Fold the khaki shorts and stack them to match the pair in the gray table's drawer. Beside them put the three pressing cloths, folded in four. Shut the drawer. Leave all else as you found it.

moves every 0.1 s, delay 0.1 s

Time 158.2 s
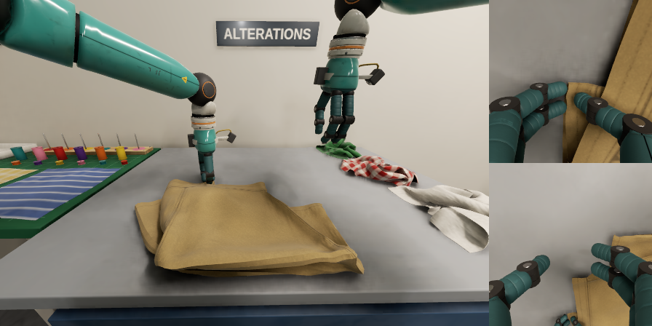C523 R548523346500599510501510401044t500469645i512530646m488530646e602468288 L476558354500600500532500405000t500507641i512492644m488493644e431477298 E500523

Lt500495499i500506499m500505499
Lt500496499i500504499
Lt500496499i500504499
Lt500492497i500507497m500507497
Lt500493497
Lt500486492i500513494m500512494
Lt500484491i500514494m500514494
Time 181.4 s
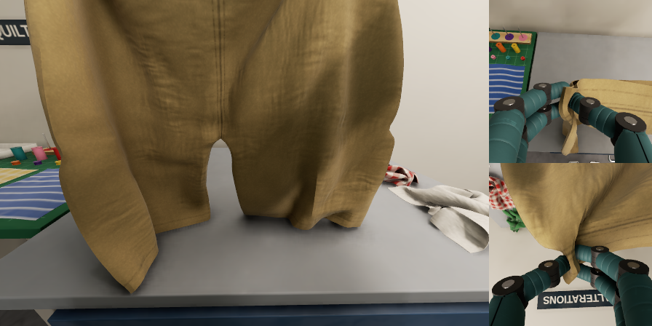C523 R526448314499573569400500499000t500493642i512510645m488510645e599424276 L453447313500573568600500501000t500505642i512491645m488491645e383425256 E500523

R501469484507500500500e502477481 L500469486507500500500
R502471485507500500500e501482484 L501470487507500500500
R501482491 L500482492
hold
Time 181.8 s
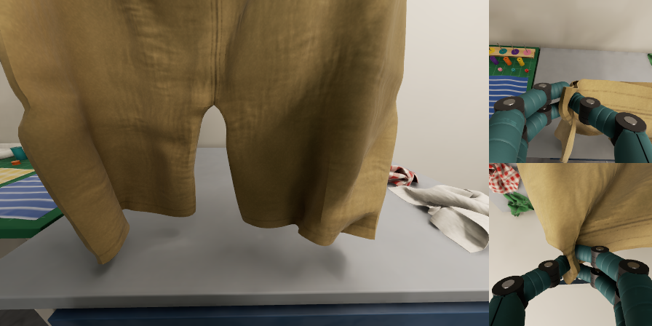C523 R527437308499566575400500499000t500493642i512510645m488510645e599417270 L453436308500566575600500501000t500505642i512491645m488491645e383422253 E500523

R500500501500500500500
hold
L500500500501500500500
hold
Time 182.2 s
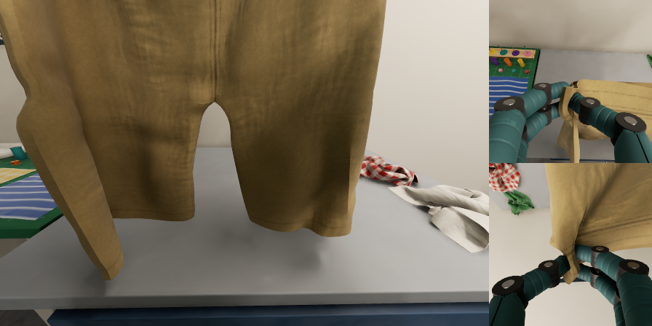C523 R527437308499566575400500499000t500493642i512510645m488510645e599417270 L453436309500566575600500501000t500505642i512491645m488491645e383422253 E500523

hold
L500500500
hold
hold
